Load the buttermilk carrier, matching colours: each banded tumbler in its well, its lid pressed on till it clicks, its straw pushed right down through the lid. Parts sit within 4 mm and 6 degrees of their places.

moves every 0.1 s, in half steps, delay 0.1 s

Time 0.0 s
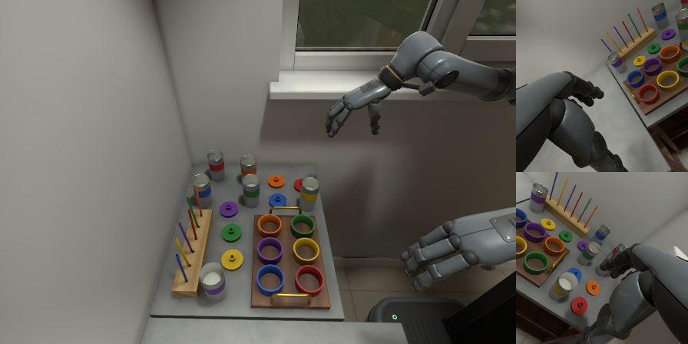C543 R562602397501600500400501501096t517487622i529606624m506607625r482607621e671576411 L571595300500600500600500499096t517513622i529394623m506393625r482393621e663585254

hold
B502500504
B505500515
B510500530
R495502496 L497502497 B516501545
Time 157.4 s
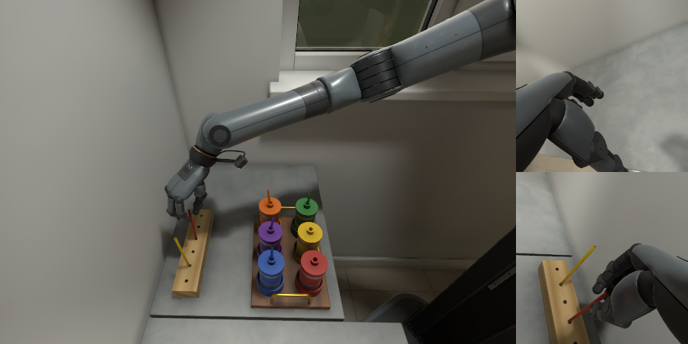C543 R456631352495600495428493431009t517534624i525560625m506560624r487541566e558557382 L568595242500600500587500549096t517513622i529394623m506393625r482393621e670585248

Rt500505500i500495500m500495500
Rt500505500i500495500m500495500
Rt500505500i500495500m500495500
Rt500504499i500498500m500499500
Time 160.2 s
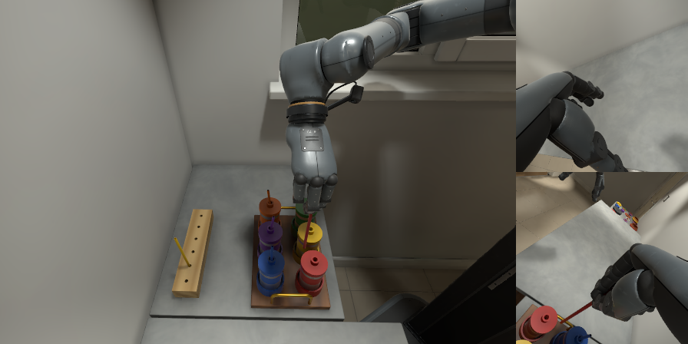C543 R524588324501600493503493400000t517543623i524552625m506552624r487541563e582543413 L568595242500600500587500549096t517513622i529394623m506393625r482393621e670585248

R520492491500496500500
R512496494500496500500
R508496496
R505498497
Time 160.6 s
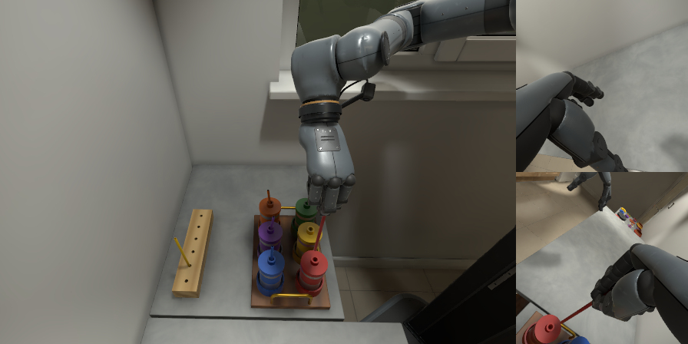C543 R528587322501600493507493400000t517543623i524552625m506552624r487541563e583542414 L568595242500600500587500549096t517513622i529394623m506393625r482393621e670585248

R504498498
hold
R501500498
R501500498
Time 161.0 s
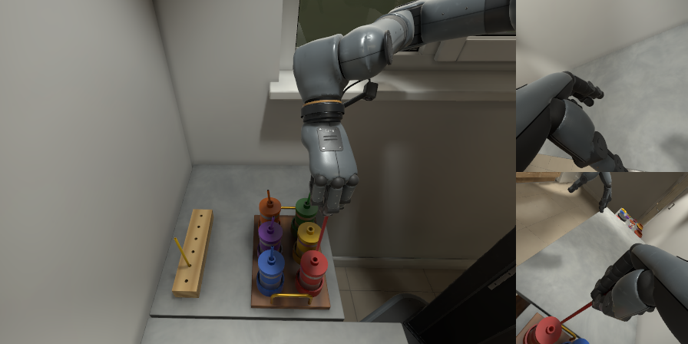C543 R528586322501600493507493400000t517543623i524552625m506552624r487541563e584542414 L568595242500600500587500549096t517513622i529394623m506393625r482393621e670585248

hold
hold
R502510501
R502520504
R502524504
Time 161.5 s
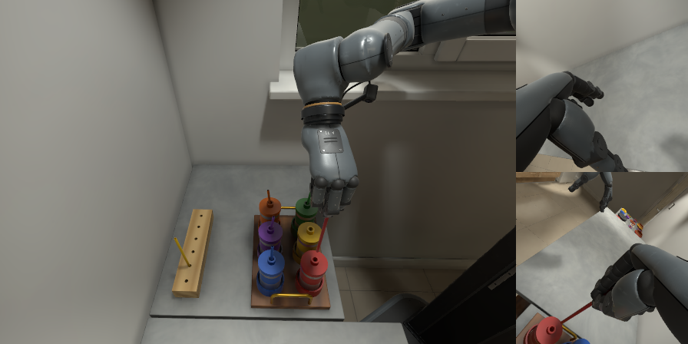C543 R529588322501600493507493400000t517543623i524552625m506552624r487541563e584543414 L568595242500600500587500549096t517513622i529394623m506393625r482393621e670585248

R500524503
R500526503
R500528500
R500528500
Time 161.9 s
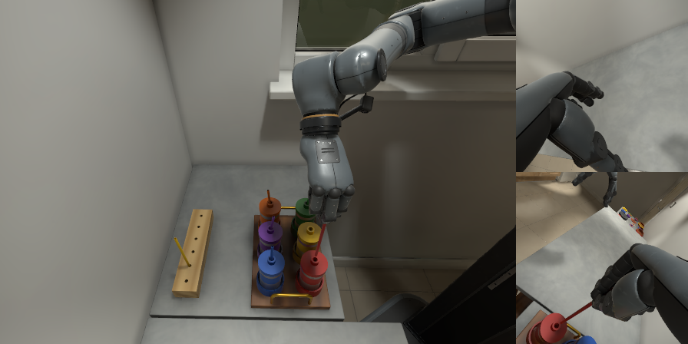C543 R529593323501600493507493400000t517543623i524552625m506552624r487541563e585544414 L568595242500600500587500549096t517513622i529394623m506393625r482393621e670585248

R500524500
R500524500
R500522500
R501522498
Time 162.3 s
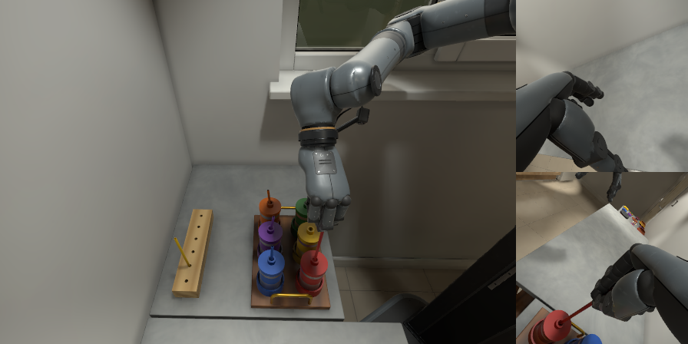C543 R529599323501600493507493400000t517543623i524552625m506552624r487541563e585546413 L568595242500600500587500549096t517513622i529394623m506393625r482393621e670585248

R501518498
R500512500
hold
hold
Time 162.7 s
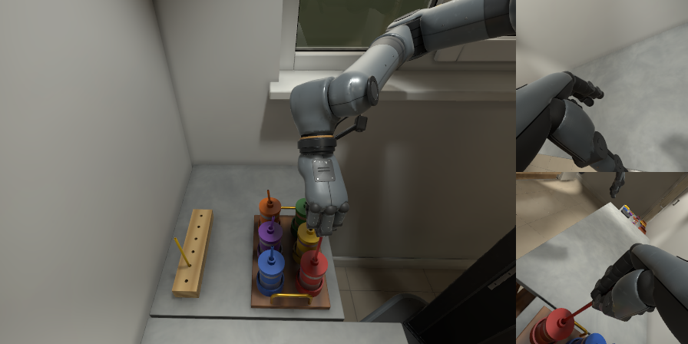C543 R529602323501600493507493400000t517543623i524552625m506552624r487541563e586547413 L568595242500600500587500549096t517513622i529394623m506393625r482393621e670585248

hold
R503508505
R505520509
R505540507
R502558504
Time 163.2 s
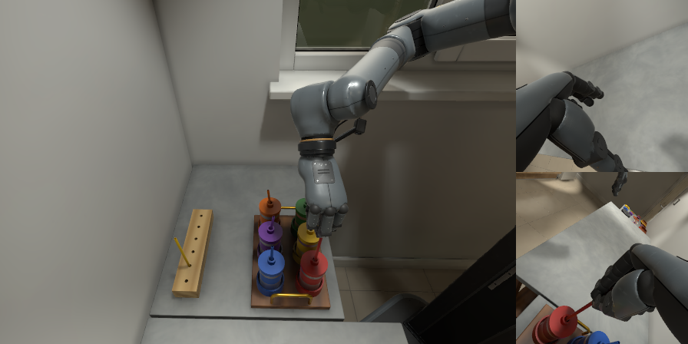C543 R529605324501600493507493400000t517543623i524552625m506552624r487541563e587547413 L568595242500600500587500549096t517513622i529394623m506393625r482393621e670585248

R503572503
R502574501
R502566501
R502552501
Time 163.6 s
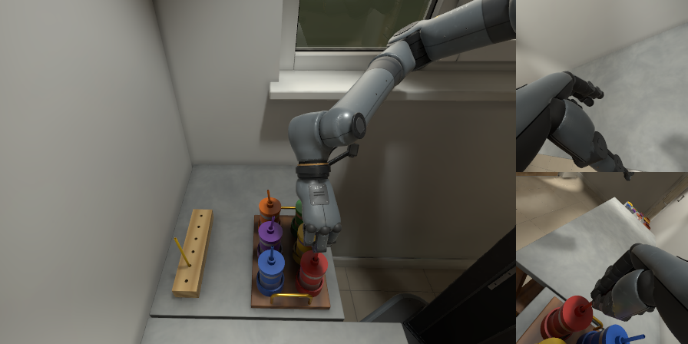C543 R530621324501600493507493401000t517543623i524552625m506552624r487541563e588552410 L568595242500600500587500549096t517513622i529394623m506393625r482393621e670585248

R502538501
R502524501
R502512501
hold
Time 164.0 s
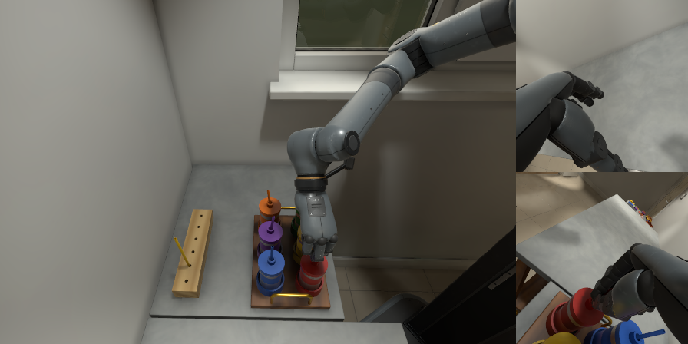C543 R530628325501600493507493401000t517543623i524552625m506552624r487541563e588556408 L568595242500600500587500549096t517513622i529394623m506393625r482393621e670585248

R500500500
hold
Rt500502500
Rt500498500i500503500m500503500
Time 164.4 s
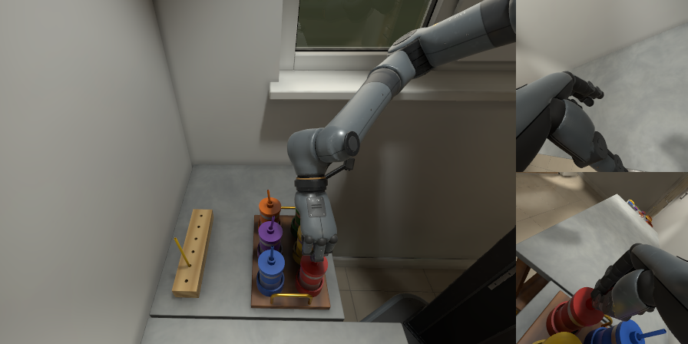C543 R530628325501600493507493401000t517543623i524552625m506552624r487541563e588556408 L568595242500600500587500549096t517513622i529394623m506393625r482393621e670585248

R500502500t500489501i501512502m500510501r500500502
R500504500t500484500i501514501m500513500r500499503
Ri501513500m500513500
R500502500i501510499m500510500r500500502
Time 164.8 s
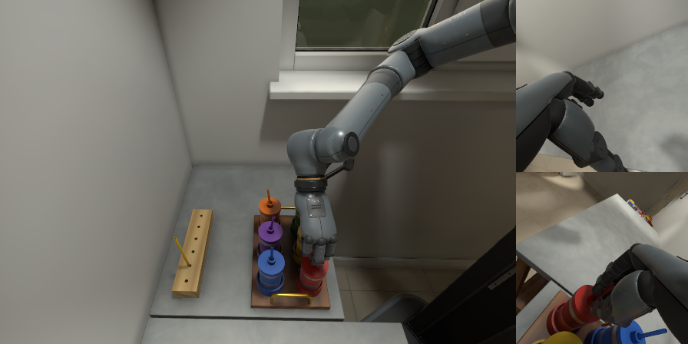C543 R530628325501600493507493400013t517532624i525563626m506562624r487540566e588556408 L568595242500600500587500549096t517513622i529394623m506393625r482393621e670585248

R500500500t500496500i501506498m500507500
R500484500i500501499m500501500
R500462500i500498500m500498500
R500444500
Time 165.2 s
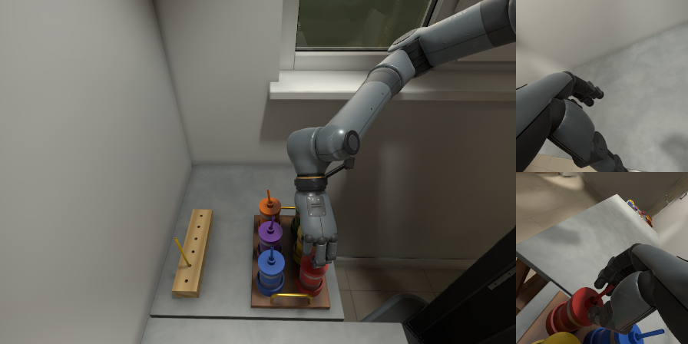C543 R530626325501600493507493400026t517527623i526569624m506569624r487540567e588556408 L568595242501600500587500549096t517513622i529394623m506393625r482393621e670585248

R494436501500502500500
R472444503500510500500
R445460504501516498500
R418476506500524500500
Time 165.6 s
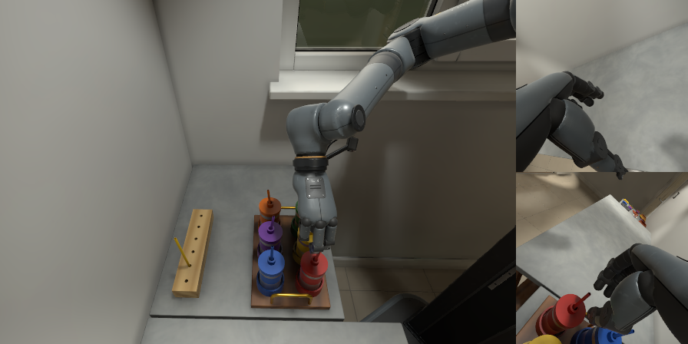C543 R526614325501600493502493400024t517526623i525567624m506567624r487540567e587551411 L568595242500600500587500549096t517513622i529394623m506393625r482393621e670585248

R401490507500530500500
R396502508500534500500
R396506508500536500500
R400506506500536500500
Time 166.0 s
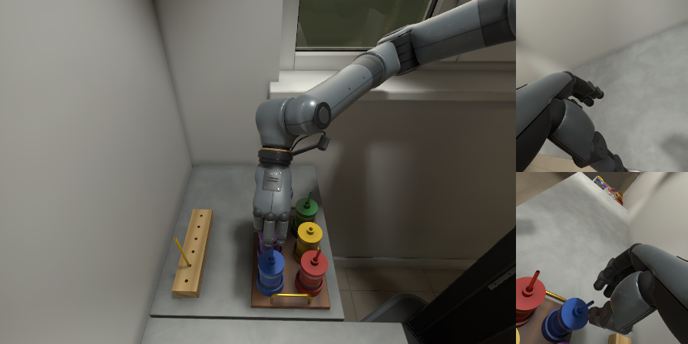C543 R505613327500600493479493402024t517526623i525567624m506567624r487540567e580553406 L568595242500600500587500549096t517513622i529394623m506393625r482393621e670585248

R402508506499536502500
R402514510500538503500
R400520512502538501500
R399520510502536501500
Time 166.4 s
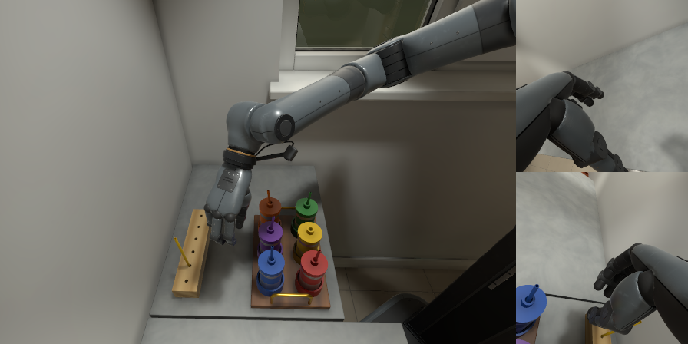C543 R483615328498600494453494412024t517526623i525567624m506567624r487540567e571556397 L568595242500600500587500549096t517513622i529394623m506393625r482393621e670585248

R399522510500534503500
R403522511500530503500
R412520510502526501500
R430516507502520501500
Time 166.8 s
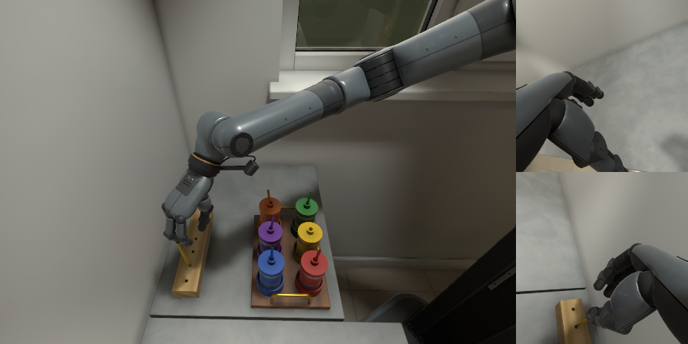C543 R462620331497600494434494425024t517526623i525567624m506567624r487540567e561558385 L568595242500600500587500549096t517513622i529394623m506393625r482393621e670585248

R453512503500512503500
R477506502
hold
R502500501502500501500
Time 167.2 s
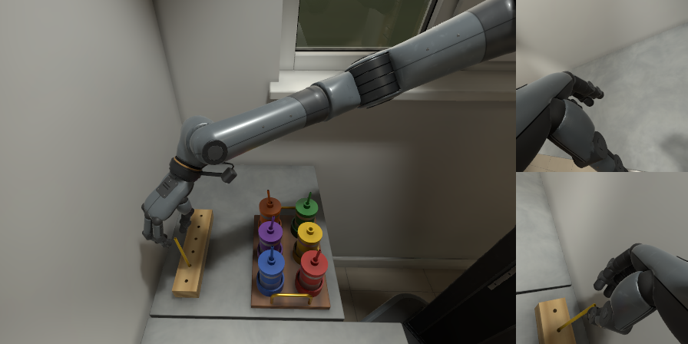C543 R453622331496600494428493431024t517526623i525567624m506567624r487540567e554556375 L568595242501600500587500549096t517513622i529394623m506393625r482393621e670585248

R502500501
R500502500t500502500i500498500m500498500
R499514502t500505500i500496500m500495500
R500526503502500501500i500496500
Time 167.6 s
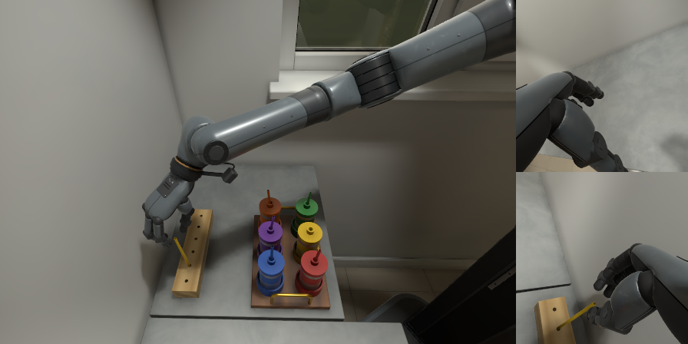C543 R453622332496600495428493431023t517527623i525566624m506566624r487540567e554557375 L568595242500600500587500549096t517513622i529394623m506393625r482393621e670585248

R503536503t500504500i500496500m500495500
R503540503t500504500i500495500m500495500
R502536501t500504500m500495500
R502528501t500504500i500495500m500495500
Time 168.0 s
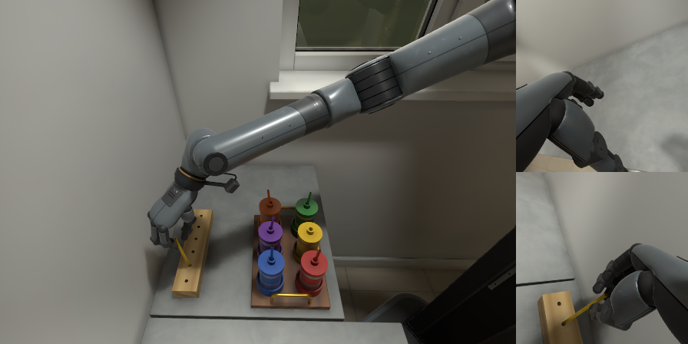C543 R453630332495600496428494430011t517532624i525561625m506560625r487540567e554558372 L568595242500600500587500549096t517513622i529394623m506393625r482393621e670585248

R502516501t500504500i500495500m500495500
Rt500504500i500495500m500495500
Rt500504500i500495500m500495500
Rt500504500i500495500
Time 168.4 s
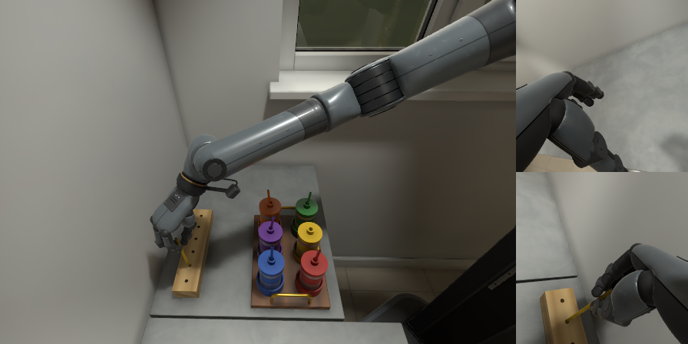C543 R453633332495600496428493430001t517537624i524555625m506554625r487540567e554558370 L568595242500600500587500549096t517513622i529394623m506393625r482393621e670585248

Rt500504500
Rt500502499i500499499m500499499
Ri500499499r500500498
Rt500503499i500497499m500497499r500500497
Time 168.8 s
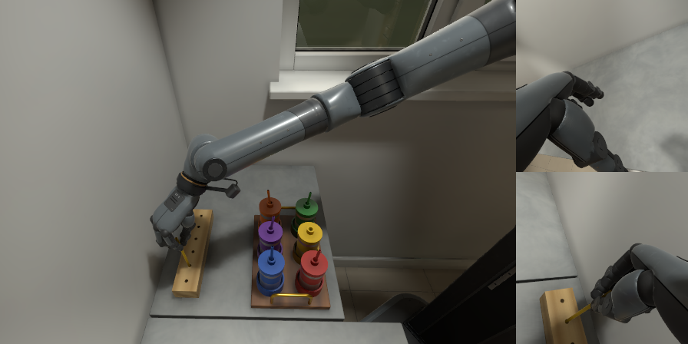C543 R453633332495600496428493430000t517539624i524553625m506552624r487540567e554558370 L568595242500600500587500549096t517513622i529394623m506393625r482393621e670585248

R500498500
R503484503r500500498
R506470505
R506456505
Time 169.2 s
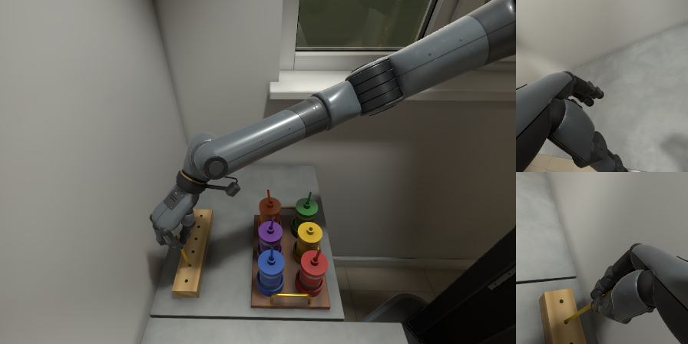C543 R454630333495600496428493430000t517539624i524552625m506550624r487540564e554558371 L568595242501600500587500549096t517513622i529394623m506393625r482393621e670585248

R505448504
R514450501500494500500
R528452500500490500500
R552452499500484500500
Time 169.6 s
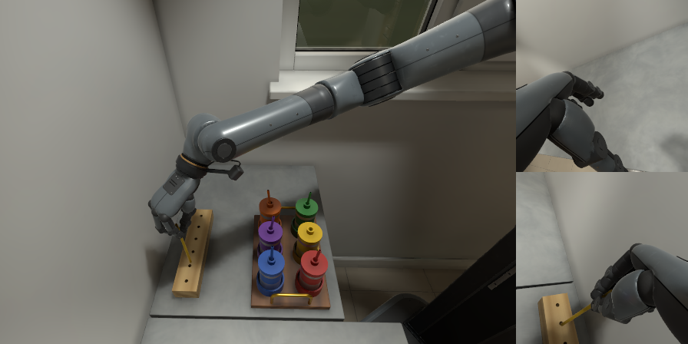C543 R456620333495600496430493429000t517539624i524552625m506550624r487540563e557557378 L568595242501600500587500549096t517513622i529394623m506393625r482393621e670585248

R574448501498476499500e540484571
R588448502498470499500
R593450503500468497500
R596456503500466497500
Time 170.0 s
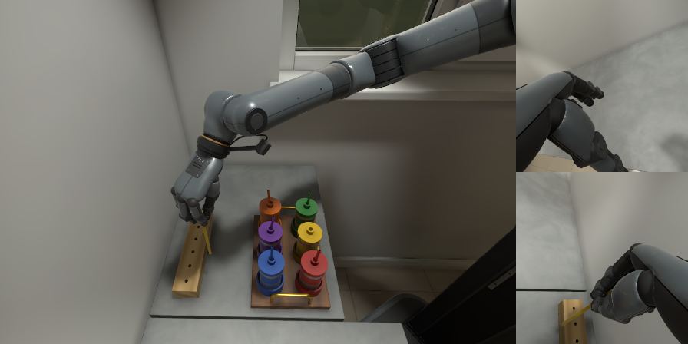C543 R472609334496600495444493417000t517539624i524552625m506550624r487540563e565555393 L568595242501600500587500549096t517513622i529394623m506393625r482393621e670585248

R594456502500464497500
R594460505500464497500
R595460507498462499500 L501500498
R595462513498462499500
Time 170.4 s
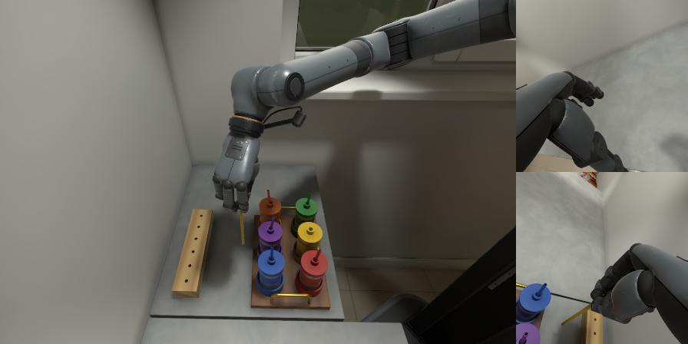C543 R493600335498600494467494406000t517539624i524552625m506550624r487540563e574549405 L568595242501600500587500549096t517513622i529394623m506393625r482393621e670585248

R595464516500464497500
R596466519500466497500
R593466519500470497500 L499500502
R580470516500476497500
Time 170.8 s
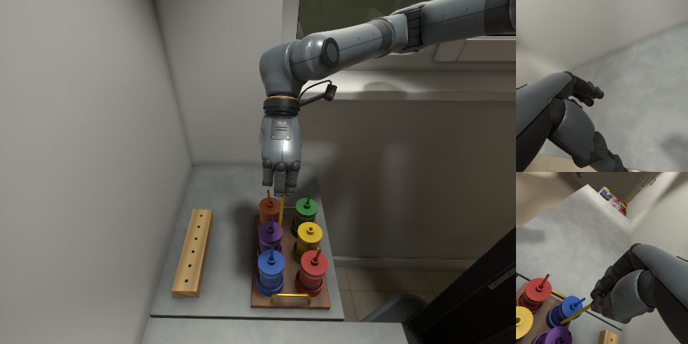C543 R513592338500600493493493401000t517539624i524552625m506550624r487540563e584544414 L568595242501600500587500549096t517513622i529394623m506393625r482393621e671585248

R564476513498482499500
R545484508498488499500
R531490507500492497500
R519494505500494497500
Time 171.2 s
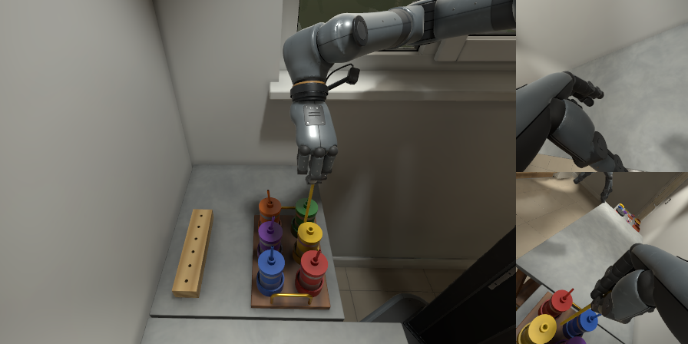C543 R526587341501600493505493400000t517539624i524552625m506550624r487540563e594541418 L568595242500600500587500549096t517513622i529394623m506393625r482393621e670585248

R512496502
R507496501500498500500
R506498502
R504498501
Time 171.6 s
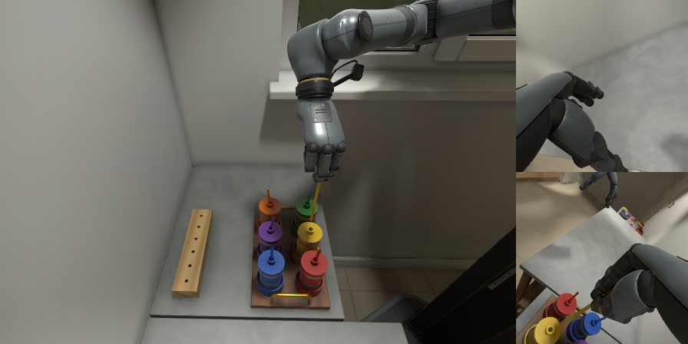C543 R529586341501600493507493401000t517539624i524552625m506550624r487540563e596541419 L568595242501600500587500549096t517513622i529394623m506393625r482393621e671585248

hold
hold
R500500500
hold
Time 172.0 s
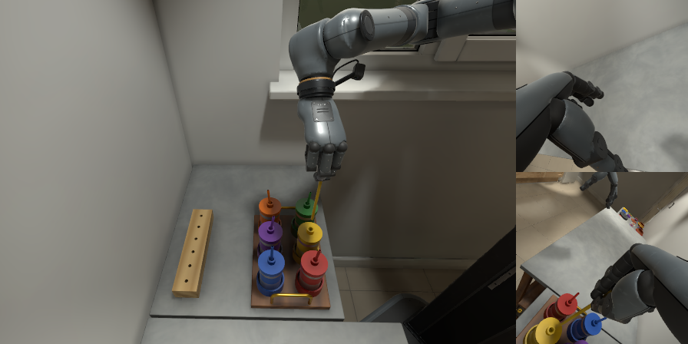C543 R529586341501600493507493401000t517539624i524552625m506550624r487540563e596541419 L568595242500600500587500549096t517513622i529394623m506393625r482393621e671585248

hold
R502510501
R503518503
R503524503
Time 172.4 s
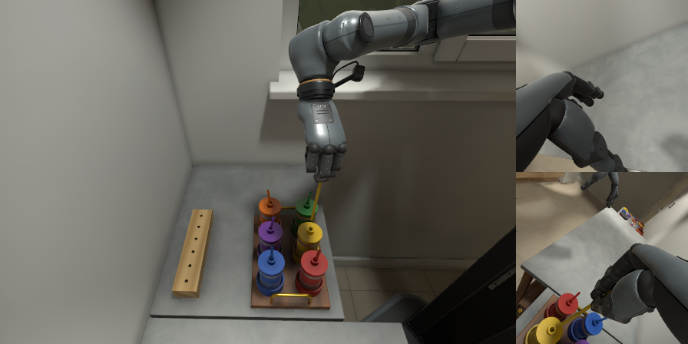C543 R529588342502600493507493401000t517539624i524552625m506550624r487540563e596541419 L568595242500600500587500549096t517513622i529394623m506393625r482393621e671585248

R503526503
R503526503
R502526501
R501526498
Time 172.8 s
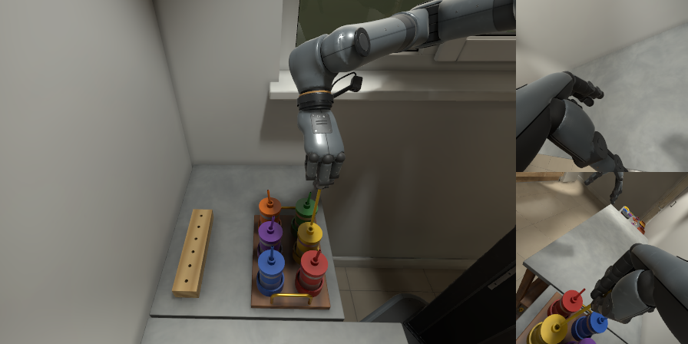C543 R530593342502600493507493401000t517539624i524552625m506550624r487540563e597542418 L568595242500600500587500549096t517513622i529394623m506393625r482393621e671585248

R500526500
R500524500
R500522500
R500520500
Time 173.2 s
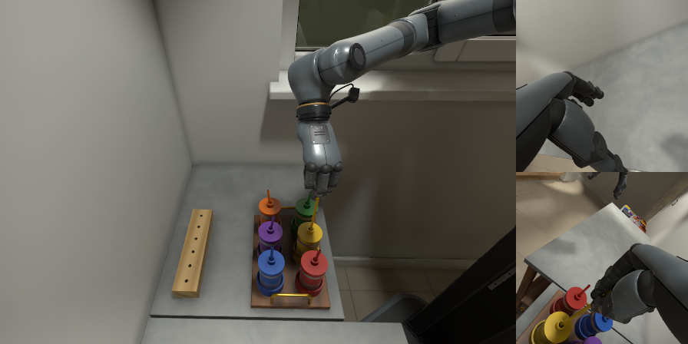C543 R530599342502600493507493401000t517539624i524552625m506550624r487540563e598544418 L568595242500600500587500549096t517513622i529394623m506393625r482393621e671585248

R500518500
R500512500
hold
hold
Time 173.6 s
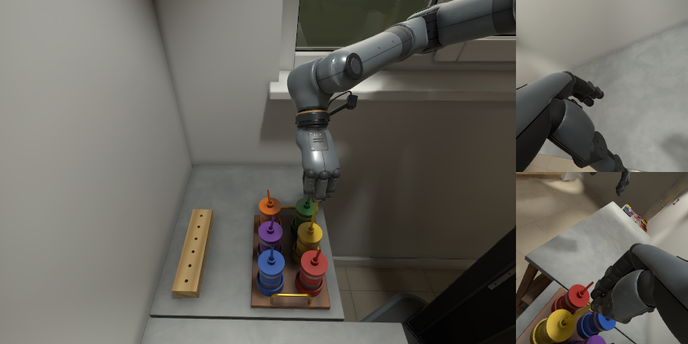C543 R530602342501600493507493401000t517539624i524552625m506550624r487540563e598545417 L568595242500600500587500549096t517513622i529394623m506393625r482393621e671585248

hold
R502518501e497498500
R502540501
R500564503
R502580504
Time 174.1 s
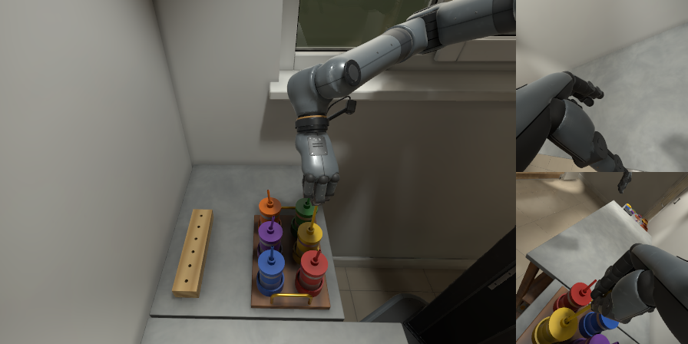C543 R530606342502600493507493401000t517539624i524552625m506550624r487540563e597545417 L568595242500600500587500549096t517513622i529394623m506393625r482393621e671585248

R502582504
R502574504
R500554503
R502532501
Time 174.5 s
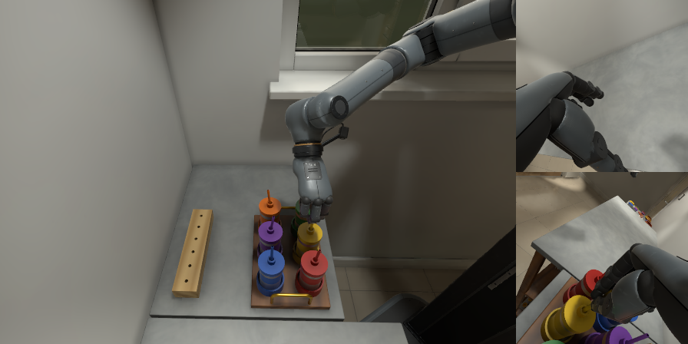C543 R531623343502600493507493401000t517539624i524552625m506550624r487540563e597551414 L568595242500600500587500549096t517513622i529394623m506393625r482393621e671585248

R500514500
hold
hold
hold
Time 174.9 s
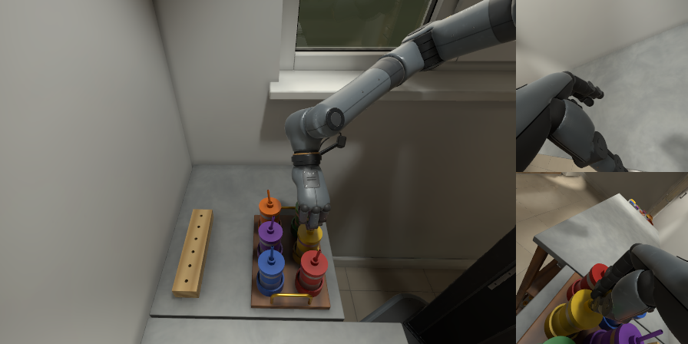C543 R531628343501600493507493401000t517539624i524552625m506550624r487540563e597553412 L568595242500600500587500549096t517513622i529394623m506393625r482393621e671585248

R500502500t500502499i500500499m500501500
Rt500496500i501506501m500507501r500500501
R500502500t500489500i501508499m500513500r500500503
R500504500t500487500i501512501m500516501
Ri501512500m500512500
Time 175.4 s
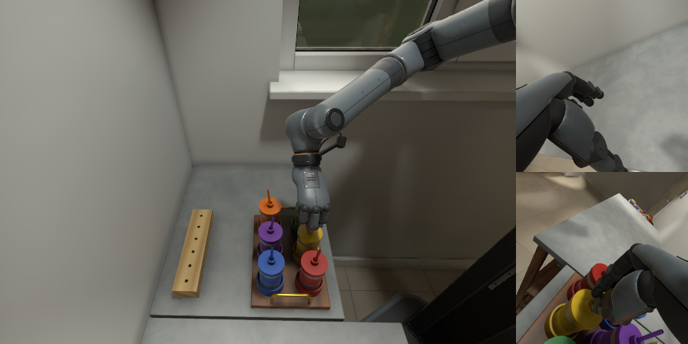C543 R531628343501600493507493401003t517536623i524556625m506556625r487540564e597553412 L568595242500600500587500549096t517513622i529394623m506393625r482393621e671585248

R500498500i501508500m500506500r500500501
R501482498
R502462501i500501500
R500440503500502500500
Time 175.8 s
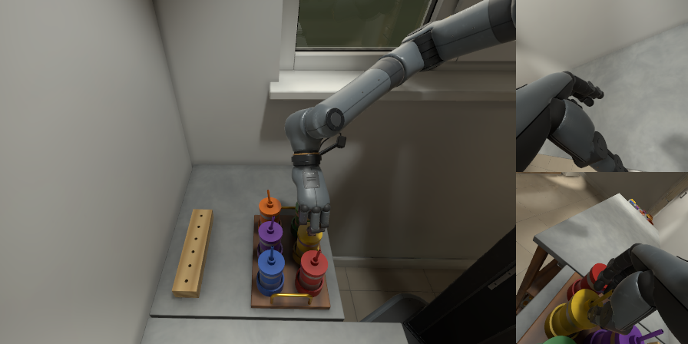C543 R531627343501600493507493401024t517527623i525567624m506567625r487540567e597553413 L568595242501600500587500549096t517513622i529394623m506393625r482393621e671585248

R504426508500506500500
R510426529500516500500
R517438555498524499500
R522456577498530499500
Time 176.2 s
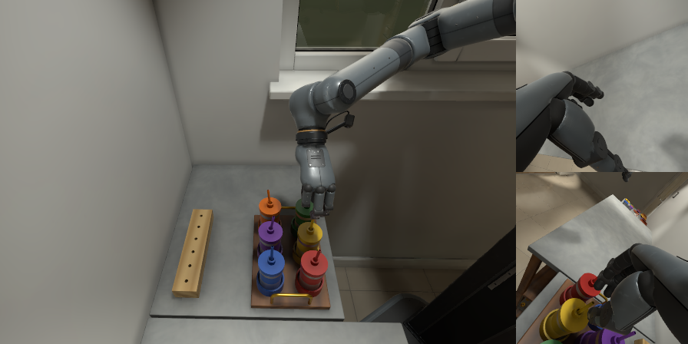C543 R531612346501600493501493400024t517526623i525567625m506567625r487540567e602546417 L568595242501600500587500549096t517513622i529394623m506393625r482393621e671585248

R526470591498534499500
R528478595498538499500
R529484594500538500500
R529488591501534498500e591510476
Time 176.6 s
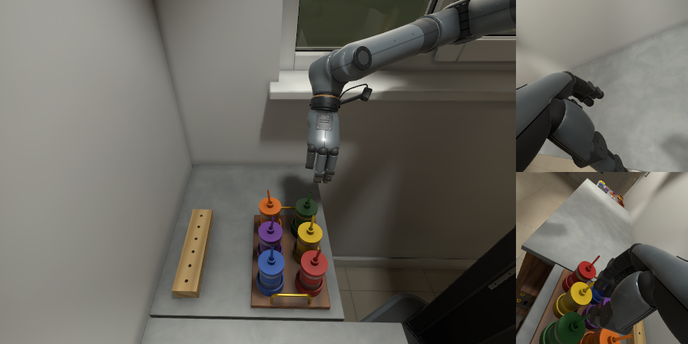C543 R536605364499600491476491403024t517526623i525567625m506567625r487540567e621540420 L568595242501600500587500549096t517513622i529394623m506393625r482393621e670585248

R529490588501528498500e582540456
R521496569498520499500e558548454 L501500498
R515500545500512500500e531536466 L501500498
R505500522501506498500e514520483
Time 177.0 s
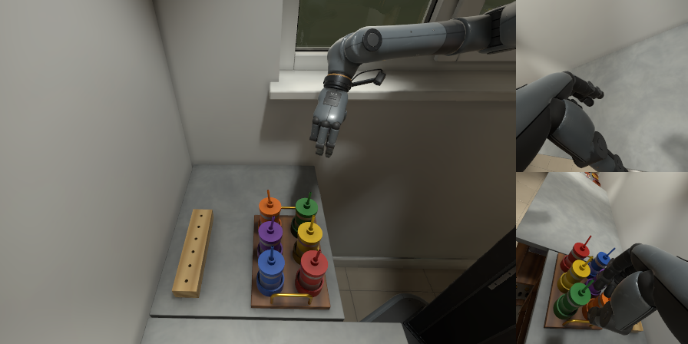C543 R542602382497600491456491410024t517526623i525567625m506567625r487540567e638546413 L568595242500600500587500549096t517513622i529394623m506393625r482393621e671585248

R501500506
hold
R500500500
R501500498
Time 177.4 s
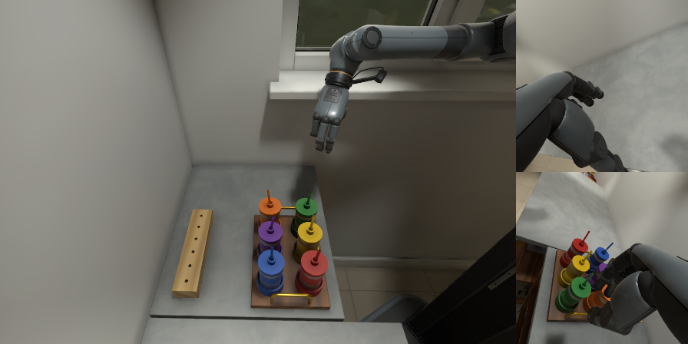C543 R543602385498600492454492412024t517526623i525567625m506567625r487540567e640548411 L568595242501600500587500549096t517513622i529394623m506393625r482393621e671585248

R496506489500496500500
R489514476500492500500
R479522460500484500500 L497500500
R473528447502476501500
